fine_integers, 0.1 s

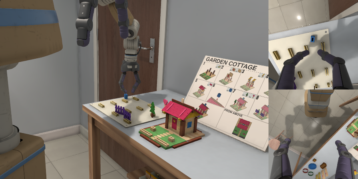R 346 -50 386, 0 0 -100, 0 100 0, 126, tips 0 -74 146, 0 74 147. L 91 727 53, -3 -1 -100, 69 72 -2, 23, tips 0 20 146, 0 -19 147. Base. Camera 536 -445 417, -32 91 -28, 94 34 3
34551,-5018,38596,6,-31399,35,12610,0,-7439,14612,0,7364,14674,9114,72659,5296,-11651,-28912,239,2282,0,2022,14623,0,-1920,14651,0,0,0

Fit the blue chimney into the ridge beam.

34558,-5008,38601,4,-31396,42,12610,0,-7436,14613,0,7361,14675,7183,74505,4827,-13366,-28403,43,2264,0,2071,14663,0,-1884,14686,21,-12,0
